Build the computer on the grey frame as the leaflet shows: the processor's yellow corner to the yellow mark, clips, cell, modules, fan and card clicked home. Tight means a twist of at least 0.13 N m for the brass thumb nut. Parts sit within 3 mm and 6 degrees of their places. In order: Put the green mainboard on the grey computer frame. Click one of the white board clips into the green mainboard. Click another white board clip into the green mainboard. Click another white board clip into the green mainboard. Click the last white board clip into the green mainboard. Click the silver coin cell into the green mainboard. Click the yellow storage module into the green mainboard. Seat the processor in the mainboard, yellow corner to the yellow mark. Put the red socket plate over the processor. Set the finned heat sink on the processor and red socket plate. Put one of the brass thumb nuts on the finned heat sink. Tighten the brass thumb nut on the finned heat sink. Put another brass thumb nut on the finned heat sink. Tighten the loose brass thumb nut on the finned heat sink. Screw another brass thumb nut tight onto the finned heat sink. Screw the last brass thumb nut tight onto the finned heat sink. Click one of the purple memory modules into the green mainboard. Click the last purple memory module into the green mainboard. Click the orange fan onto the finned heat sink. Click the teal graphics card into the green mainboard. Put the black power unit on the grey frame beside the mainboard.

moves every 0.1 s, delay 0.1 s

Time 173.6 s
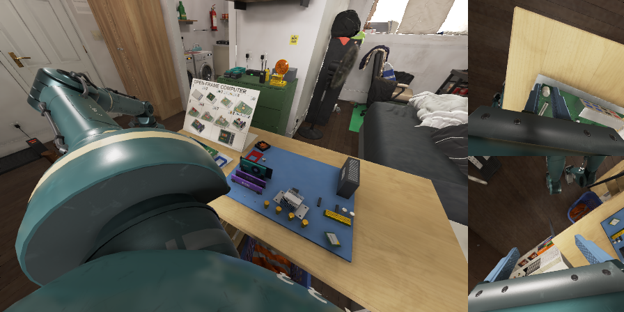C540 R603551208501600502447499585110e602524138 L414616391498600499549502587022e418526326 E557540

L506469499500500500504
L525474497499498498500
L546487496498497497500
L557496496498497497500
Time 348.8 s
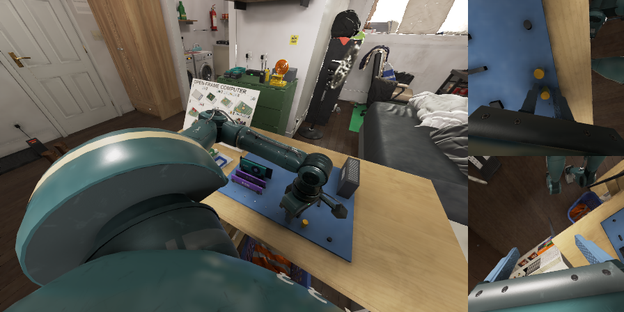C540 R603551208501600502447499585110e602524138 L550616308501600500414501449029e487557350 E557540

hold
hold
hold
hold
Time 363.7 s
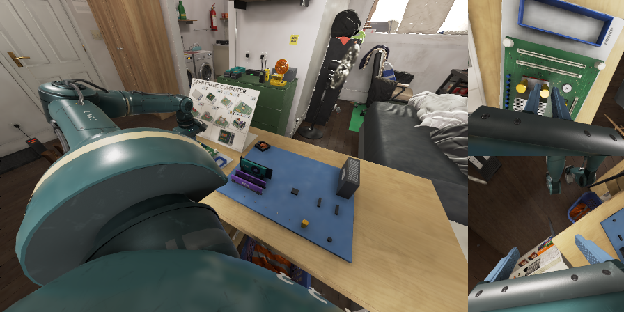C540 R603551208501600501447499585110e602524137 L456609387498600502436500423022e418531326 E557540

hold
hold
L504501501
L508500508
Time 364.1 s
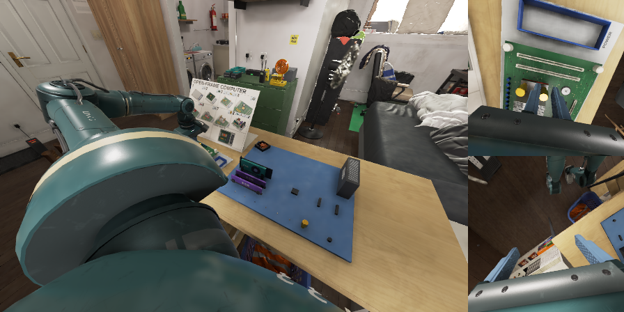C540 R603551208501600501447499585110e602524138 L456609387498600503436501423022e418531326 E557540

L502500514
L493499514
L489499507
L489500496
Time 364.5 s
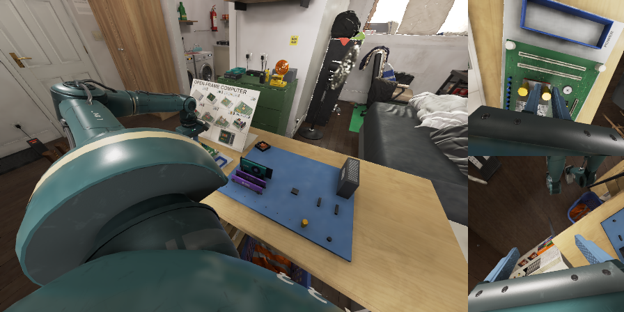C540 R603551208501600502447499585110e602524138 L456610390497600499436498423022e421532330 E557540

L498501487
L507500486
L508500494
L506500503498498500500
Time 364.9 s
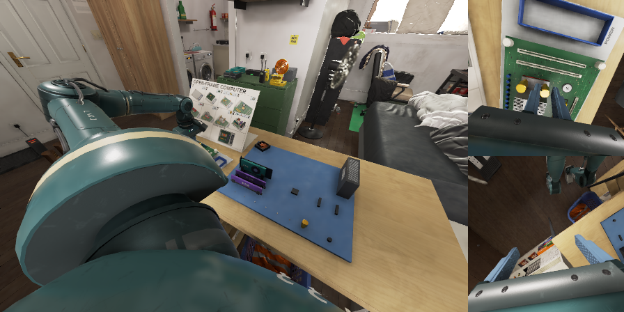C540 R603551208501600501447499585110e602524138 L456609387498600502436500423021e418530326 E557540

L503500506499482500500
L501501504500466500500
L501500502501458500500e500501500
L502500501501460500500
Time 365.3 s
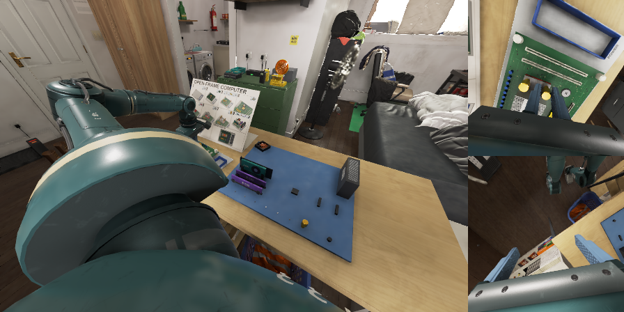C540 R603551208501600502447499585110e602524138 L457610389497600501465500406021e420531328 E557540

L501500500500475500500
L500500500500491500500
hold
L500500500500500500480
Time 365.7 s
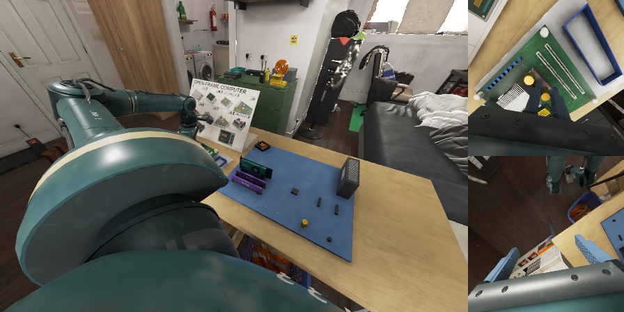C540 R603551208501600502447499585110e602524138 L457609389497600501495501400021e420531329 E557540

hold
hold
hold
L499500500500502500500
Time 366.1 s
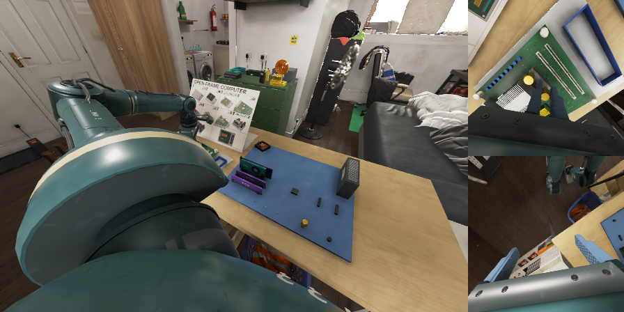C540 R603551208501600502447499585110e602524138 L457609389497600500496500400017e420531329 E557540

L499500500500508500500
L499500500500514500500
L500500500500517500500
L500500499500518500500
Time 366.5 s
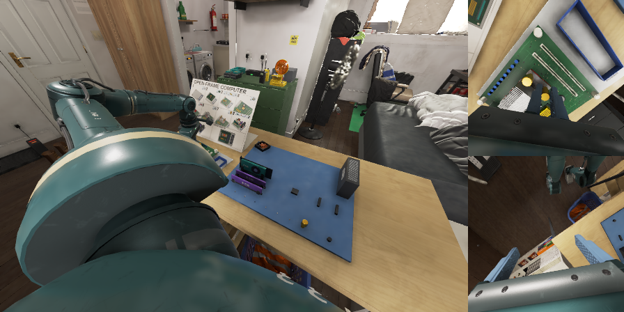C540 R603551208501600502447499585110e602524138 L457609389497600501479500402017e420531328 E557540

L500500499500518500500
L499500499500517500500
L499500500499512500500
hold
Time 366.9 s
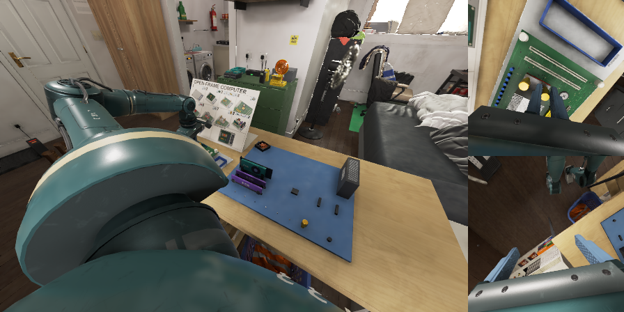C540 R603551208501600502447499585110e602524138 L457609389498600501459500409017e419531328 E557540

L500500500500503500500
hold
L500500500500502500500
L500500500500502500500
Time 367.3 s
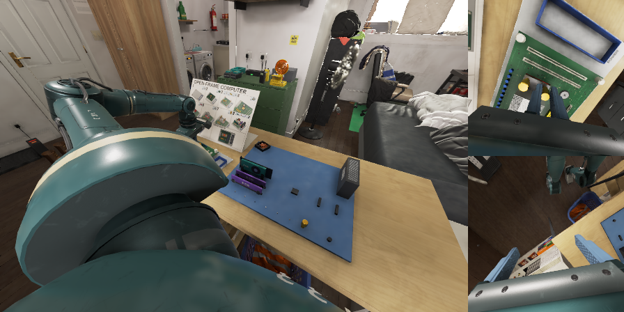C540 R603551208501600502447499585110e602524138 L457609389498600501456500410017e419531328 E557540

hold
hold
L500500500500509500500
L500500500500517500500
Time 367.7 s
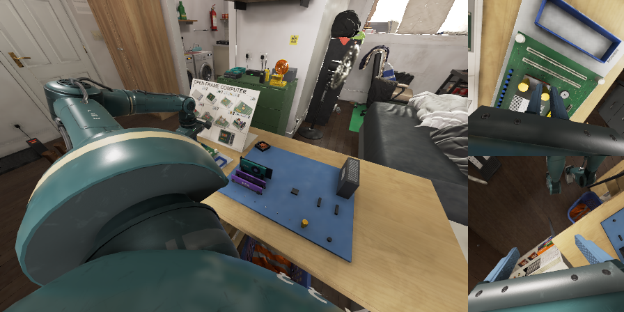C540 R603551208501600502447499585110e602524138 L457609389498600501452500412017e419531328 E557540

L500500500499519500500e498504498
L500500500499519500500
L500500500500520500500
L500500500500520500500
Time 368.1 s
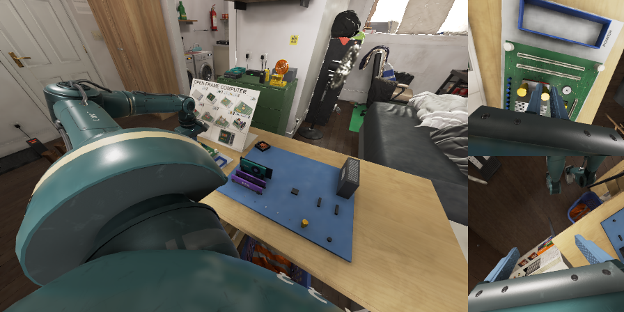C540 R603551208501600502447499585110e602524138 L456609388498600501430499429017e419531327 E557540

L500500500499520500500
L500500500499520500500
L500500500500520500500
L500500500500518500500
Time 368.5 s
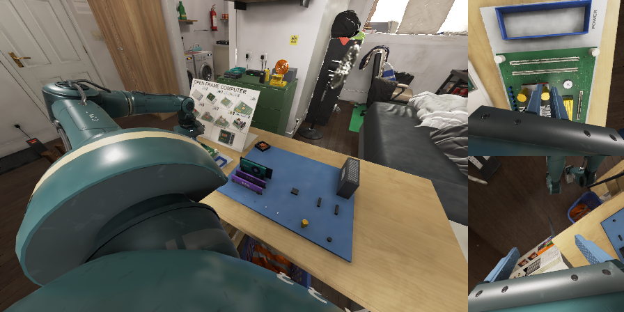C540 R603551208501600502447499585110e602524138 L456609388498600501414499448017e419531327 E557540

L500500500499512501500
L500500500499506501500
L501500500500503500500
L501500500500503500500
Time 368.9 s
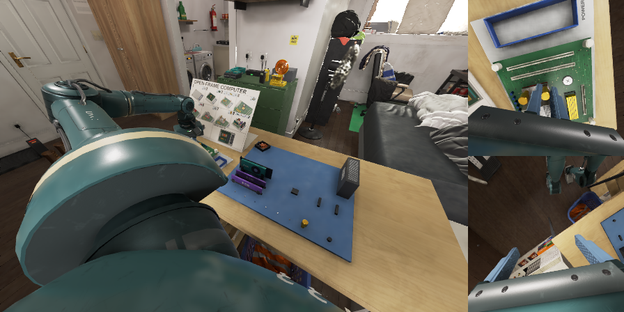C540 R603551208501600502447499585110e602524138 L456609388498600501408498461017e419531327 E557540

hold
hold
L501500500500502500500
hold
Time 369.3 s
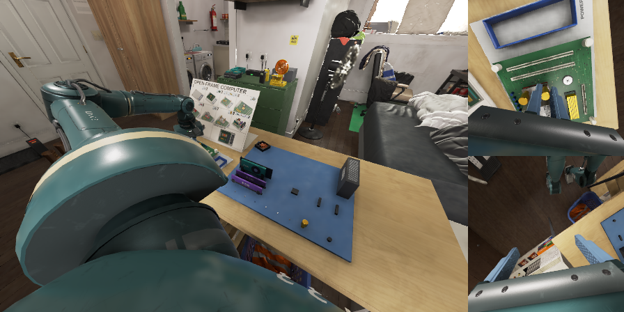C540 R603551208501600502447499585110e602524138 L456609388498600501407498463017e419531327 E557540

hold
L500500500
L500500500499501500510
L500500500499501500506
hold
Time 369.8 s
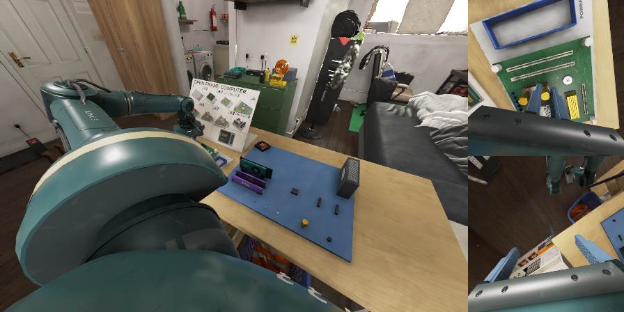C540 R603551208501600502447499585110e602524138 L456609388498600501407498463021e419531327 E557540

hold
hold
hold
L500490500
L502480498500500500506
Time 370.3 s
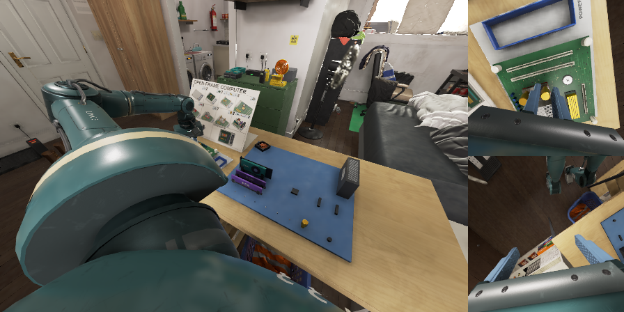C540 R603551208501600502447499585110e602524138 L456609388498600500407498464023e418531327 E557540

L512477490500499500500
L524480480
L534489472500498500500e498502498
L540498467
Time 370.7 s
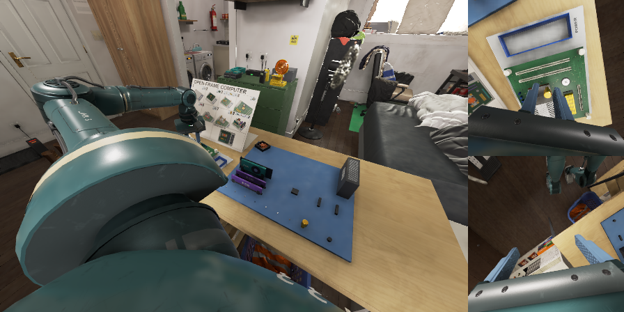C540 R603551208501600501447499585110e602524138 L463600382498600501407498463029e417530325 E557540

L544503465500498500500
L544504464499498500500
L544504464499498500500
L544504464500498499500
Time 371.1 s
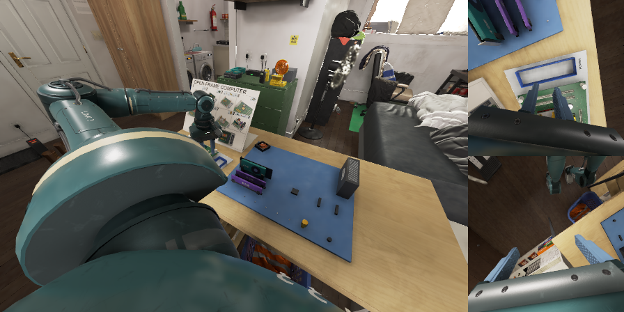C540 R603551208501600501447499585110e602524138 L482601367498600501408498460029e420531329 E557540

L544504465500498499500
L544503465499498500500
L544503465499498500500
L544504464500498499500
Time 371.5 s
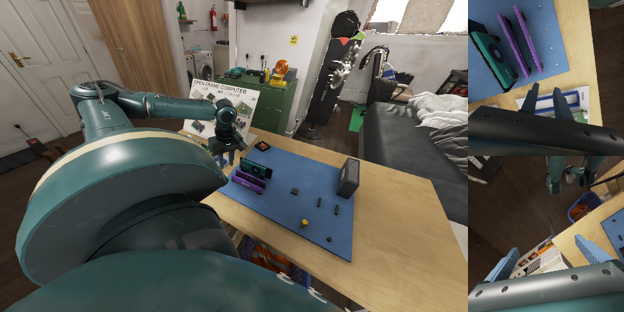C540 R603551208501600501447499585110e602524138 L498602353498600501409499458029e427534335 E557540

L544504464500498499500
L543504465500498500500
L544503465500498500500
L544503465500498499500e551516518
